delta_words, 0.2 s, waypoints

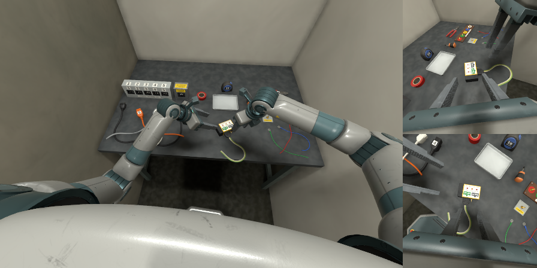R 182 649 432, -11 97 23, 91 0 42, 46. L 44 648 468, 64 71 31, 43 0 -90, 74. Camera 789, 0 86 52, 100 0 0

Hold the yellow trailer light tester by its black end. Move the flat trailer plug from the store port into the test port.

done
